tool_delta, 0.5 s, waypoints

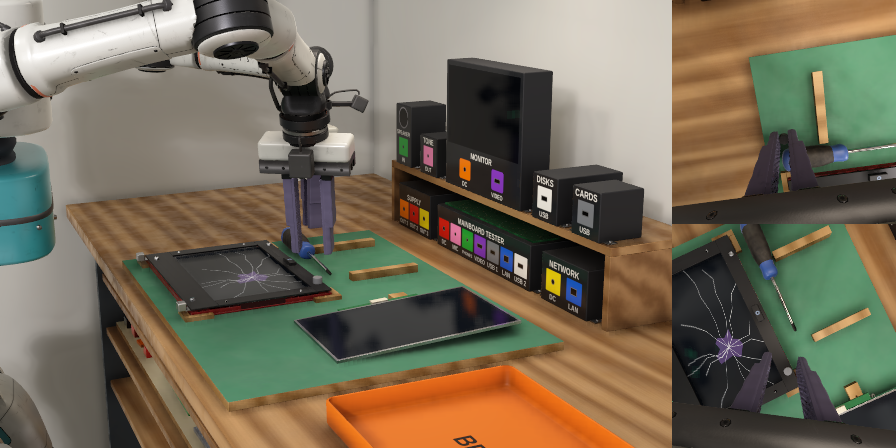R -40 409 1450, 3 98 19, 98 1 -20, 36. L -47 436 1695, -1 100 -1, 38 0 -92, 13. Base. Camera 489, 0 25 97, 100 2 0

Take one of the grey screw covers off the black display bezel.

R484510491498478521500 L502500528500500500513 B500500500
